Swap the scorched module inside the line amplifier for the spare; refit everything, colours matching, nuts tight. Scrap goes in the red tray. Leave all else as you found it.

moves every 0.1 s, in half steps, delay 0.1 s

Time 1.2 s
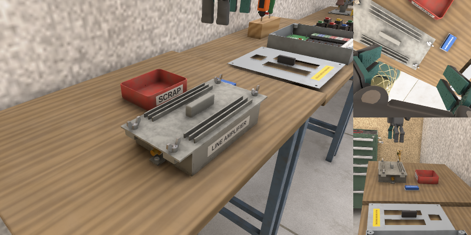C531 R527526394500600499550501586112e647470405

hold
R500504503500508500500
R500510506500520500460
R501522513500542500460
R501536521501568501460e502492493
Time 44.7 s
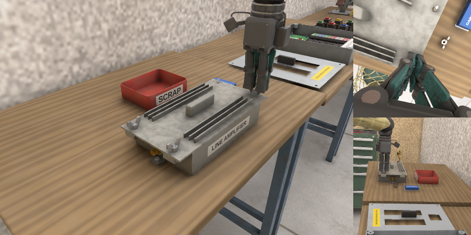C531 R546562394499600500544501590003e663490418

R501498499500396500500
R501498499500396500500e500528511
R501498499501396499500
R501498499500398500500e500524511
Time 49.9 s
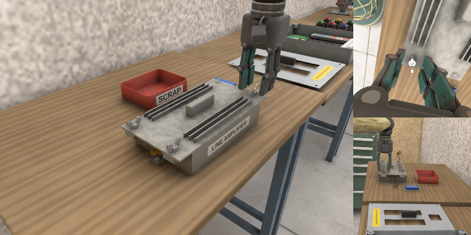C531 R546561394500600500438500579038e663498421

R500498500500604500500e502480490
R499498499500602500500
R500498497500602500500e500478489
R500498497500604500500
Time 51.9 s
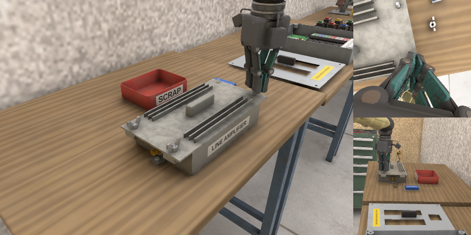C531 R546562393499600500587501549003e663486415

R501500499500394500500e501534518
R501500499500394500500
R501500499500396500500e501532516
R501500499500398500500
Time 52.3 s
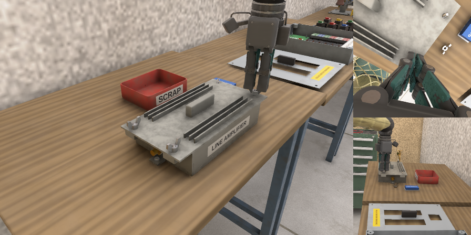C531 R546562394499600500526500597003e663492419

R501500499500396500500e498528513
R501500499501396499500
R501500499501396499500e497526511
R501500499500396500500
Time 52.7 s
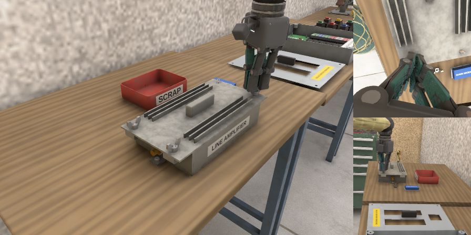C531 R546562394499600500450500587003e663498421

R501498499499400499500
R501496499501420499500e496514507
R499494499501442499500
R500496500500468500500
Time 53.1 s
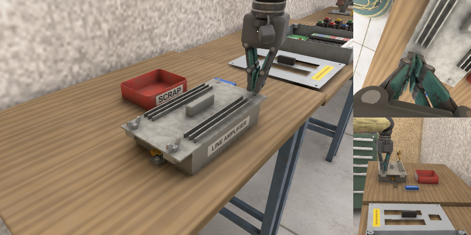C531 R546561394500600500409500542003e663501423

hold
hold
hold
R499486499
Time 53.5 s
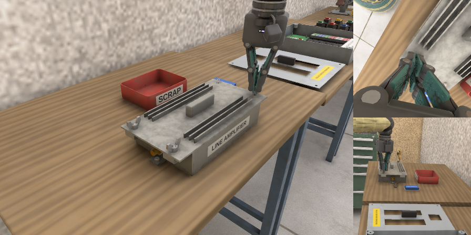C531 R546561394499600500408499538003e663501423

R499474499
R503476500500512500500
R507484504500530500500
R511492512500554500500
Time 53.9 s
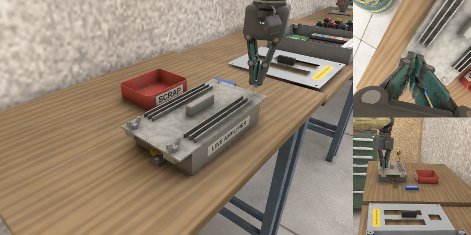C531 R547557394499600500412499548003e664499422

R515498516500576500500e516500496
R518500519501588499500e520504498
R519500520501592499500e521500496
R518502519500594500500e523498495
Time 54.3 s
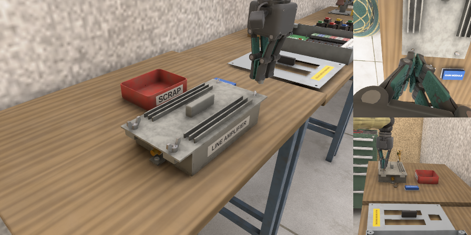C531 R551557399500600500458500591003e669500421

R518508519500596500500e524500497
R519526520500596500500e523506498
R519546520500594500500e521514502
R518562519500588500500e518522505
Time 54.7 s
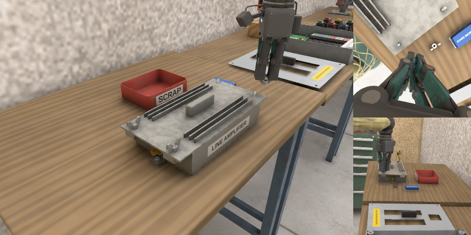C531 R554561402499600500520500598003e673500420

R515570516500578500500e514524506
R511562509500554500500
R506546503500530500500
R503526500500514500500
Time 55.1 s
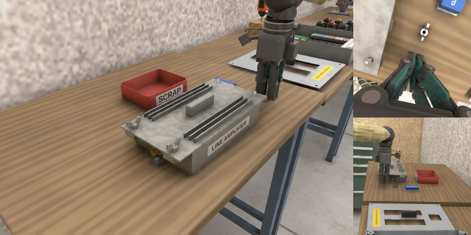C531 R557575406500600499565501576003e676505422

R500510500500504500524
hold
hold
hold
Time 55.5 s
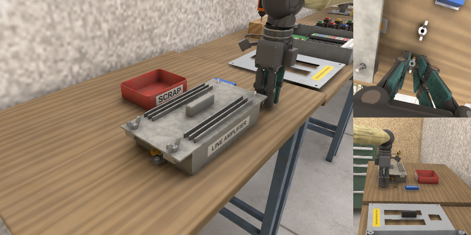C531 R557577406500600499568501574030e676506422

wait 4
R500498497
hold
R499498499
hold
hold
R500484497
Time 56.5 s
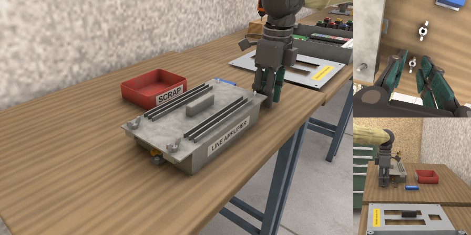C531 R557577406500600499567501574030e676505422

R500466497501498501500
R497440497e502484493
R490424490501494499500e493470490
R471420469501478499500e472454488
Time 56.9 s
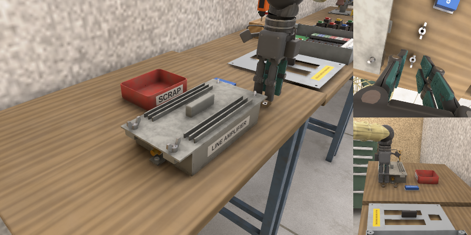C531 R557567405499600500566501575030e676501420

R452432446500464500500
R435456427499450499500
R424482415499440499500e407444485
R418496409500436500500e399458488
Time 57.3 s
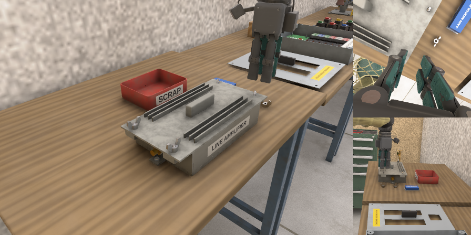C531 R548555395500600500545500589030e665491418

R418500409500436500500e396464485
R417500408499436501500e393470482
R417502408499434501500e393476479
R417502411499436501500e395482478
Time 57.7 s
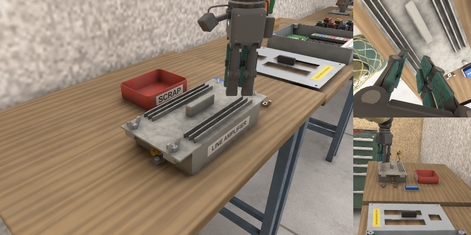C531 R527555373500600500492500600030e636481413

R418502409499436501500e392490475
R418502409499436501500e393494471
R421502412499436501500e396498468
R430500425499446501500e412502473
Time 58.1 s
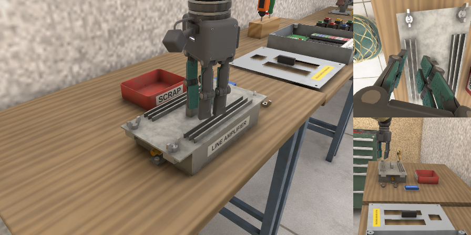C531 R510555353501600500446500584030e612478406

R447500443499460501500e433506478
R470502468500476503500
R489502488500490503500
R499498499
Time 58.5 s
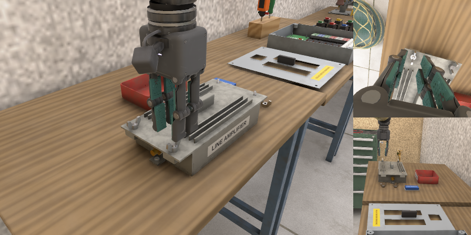C531 R500555342500600500426500567030e602479402

hold
hold
R500512500
R499522501500502500500
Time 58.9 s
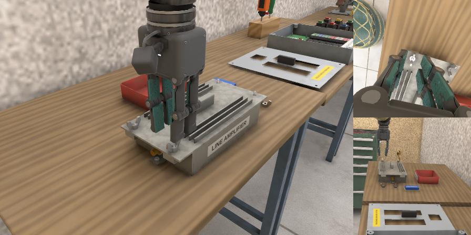C531 R500555342499600500426500567030e602479403

R499528501
R500526500
R500520500
R500512500
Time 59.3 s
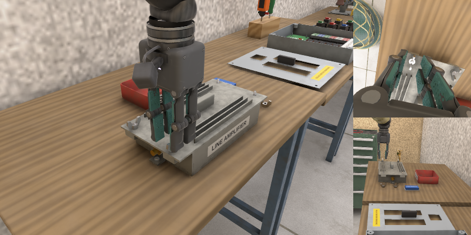C531 R500561343500600500426500568030e601480403

R499508499
hold
hold
R500500500500500500470
